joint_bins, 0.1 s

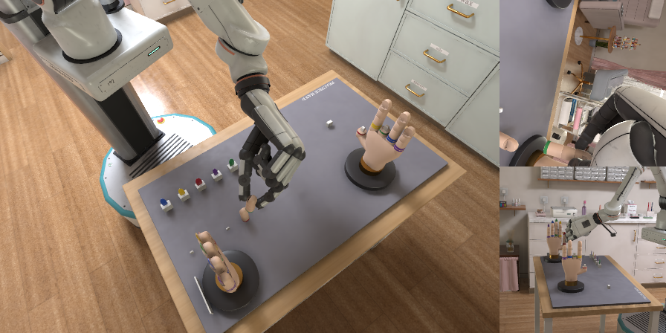R joints -9 35 107 -114 47 49, 719 -95 889, 9 -83 -55, 97 20 -14, 2, tips 21 49 176, 23 83 178, 9 62 91, -14 58 81, -31 59 73. Torso joints 518. Base. Camera 885 -257 1373, -38 37 -85, 79 61 -8

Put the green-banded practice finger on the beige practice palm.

127 124 125 137 113 117 0 128 128 128 128 128 128 128 128 128 128 128 128 128 128 128 128 128 128 128
